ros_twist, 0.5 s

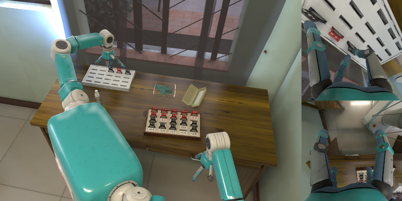R 397 -277 182, 0 0 -100, 0 100 0, 126, tips 0 -73 123, 72 0 123, 0 72 123, -72 0 123. L 388 640 78, -1 0 -100, -68 -73 1, 10, tips 0 11 123, 92 0 112, 0 -12 123, -93 0 111. Base. Camera -80 -592 1197, 35 56 -75, 85 -53 0

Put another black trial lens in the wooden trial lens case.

right_twist: {linear: {x: 0.000, y: 0.000, z: 0.000}, angular: {x: 0.00, y: 0.00, z: 0.00}}
right_gripper: {position: 0.126}
right_thumb: {thumb_x: 0.000, thumb_y: 0.000, thumb_z: 0.000}
right_index: {index_x: 0.000, index_y: 0.000, index_z: 0.000}
right_middle: {middle_x: 0.000, middle_y: 0.000, middle_z: 0.000}
right_ring: {ring_x: 0.000, ring_y: 0.000, ring_z: 0.000}
left_twist: {linear: {x: 0.000, y: 0.000, z: -0.023}, angular: {x: 0.00, y: 0.00, z: 0.00}}
left_gripper: {position: 0.000}
left_thumb: {thumb_x: 0.000, thumb_y: -0.014, thumb_z: 0.000}
left_index: {index_x: 0.000, index_y: 0.000, index_z: 0.000}
left_middle: {middle_x: 0.000, middle_y: 0.014, middle_z: -0.002}
left_ring: {ring_x: 0.000, ring_y: 0.000, ring_z: 0.000}
cmd_vel: {linear: {x: 0.000, y: 0.000}, angular: {z: 0.000}}
